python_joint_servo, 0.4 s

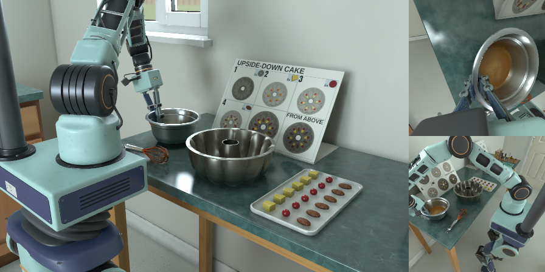R joints -32 51 14 76 -28 70 54, 490 295 56, 1 -34 -94, 2 -94 34, 10. Torso joints 380. Base. Camera -386 -697 473, 71 62 -34, 66 -75 0
arm.servo_j([-0.559, 0.889, 0.245, 1.328, -0.484, 1.221, 0.947])
arm.gripper.move(0.010)
torso.move(0.380)
base.move(0.000, 0.000, 0.000)

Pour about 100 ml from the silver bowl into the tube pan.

arm.servo_j([-0.506, 0.732, 0.278, 1.423, -0.430, 1.229, 0.900])
arm.gripper.move(0.000)
